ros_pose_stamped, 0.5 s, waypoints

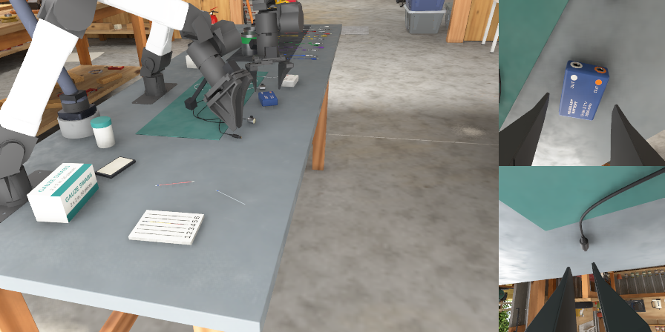R 407 16 36, 64 -25 -73, 27 96 -10, 22. L 428 274 44, 7 -16 -98, 92 38 0, 66. Camera 666 -791 403, -24 84 -49, 97 25 -5
right_pose: {position: {x: 0.4065, y: 0.0156, z: 0.0360}, orientation: {x: 0.108, y: 0.924, z: -0.095, w: 0.355}}
right_gripper: {position: 0.0220}
left_pose: {position: {x: 0.4280, y: 0.2741, z: 0.0442}, orientation: {x: 0.553, y: 0.828, z: -0.048, w: 0.073}}
left_gripper: {position: 0.0660}

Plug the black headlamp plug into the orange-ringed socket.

right_pose: {position: {x: 0.3973, y: 0.0267, z: 0.0173}, orientation: {x: 0.140, y: 0.918, z: -0.067, w: 0.366}}
right_gripper: {position: 0.0223}
left_pose: {position: {x: 0.4292, y: 0.2724, z: 0.0176}, orientation: {x: 0.558, y: 0.826, z: -0.045, w: 0.073}}
left_gripper: {position: 0.0348}
